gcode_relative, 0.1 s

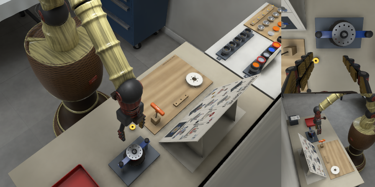R 620 -179 137, 0 0 -100, -10 -99 0, 79. Base. Camera 908 -507 1039, -34 45 -83, 79 61 1

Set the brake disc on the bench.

G91 G1 X6.6 Y-6.1 Z2.9 A0.1 B0.1 C-10.6 S80.2
